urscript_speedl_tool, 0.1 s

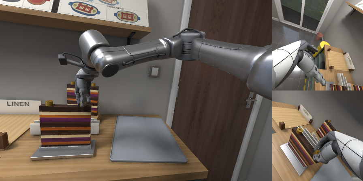R -197 172 485, 0 100 0, -54 0 84, 14, tips 16 35 134, 25 63 135, 6 68 136, -11 61 132. L -370 15 163, -12 59 80, 86 -33 38, 104, tips 9 10 133, 25 -112 135, 7 -113 135, -11 -113 131. Base. Camera 386, 2 21 98, 100 -9 0

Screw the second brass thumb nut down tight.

speedl(in_tool([-0.005, 0.000, 0.003, 0.00, 0.00, 1.31]), a=5) # right
rq_move(255) # right
set_thumb([0.000, 0.000, 0.000]) # right
set_index([-0.003, -0.015, -0.001]) # right
set_middle([0.005, -0.017, -0.001]) # right
set_ring([0.000, 0.000, 0.000]) # right
speedl(in_tool([0.000, 0.003, 0.002, 0.00, 0.00, 0.00]), a=5) # left
rq_move(0) # left
set_thumb([0.000, 0.000, 0.000]) # left
set_index([0.000, 0.000, 0.000]) # left
set_middle([0.000, 0.000, 0.000]) # left
set_ring([0.000, 0.000, 0.000]) # left
set_base([0.000, 0.000, 0.00])
